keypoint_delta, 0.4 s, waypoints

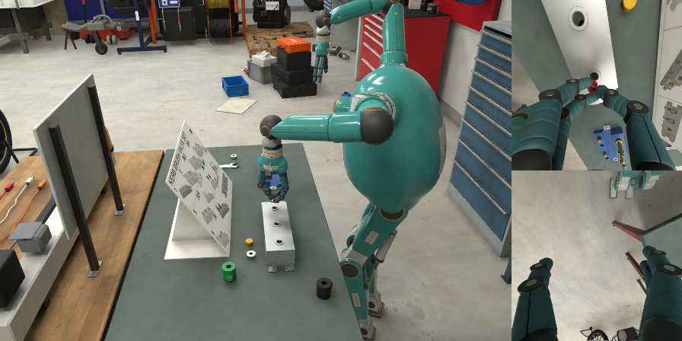R 279 573 1889, 0 100 0, -39 0 -92, 126, tips 0 -75 146, 12 74 147, -12 74 147. L 30 727 1129, 0 100 1, -97 0 25, 0, tips 0 7 146, 12 -15 148, -12 -5 147. Base. Camera 830, -2 49 87, 100 4 0

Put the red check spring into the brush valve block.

R500500500 L500501492499500498499500499t500496499i500508497m500500500 B500500500
